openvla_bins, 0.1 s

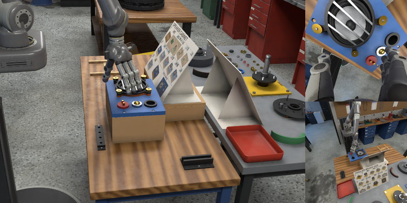R -143 -81 1597, 2 91 42, 73 28 -63, 152, tips 0 -92 177, 30 92 178, 0 89 179, -30 92 178. Base. Camera 1694, 5 -88 -47

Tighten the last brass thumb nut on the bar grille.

128 127 128 128 126 127 255 128 131 128 128 124 128 128 125 127 128 124 127 128 128 128
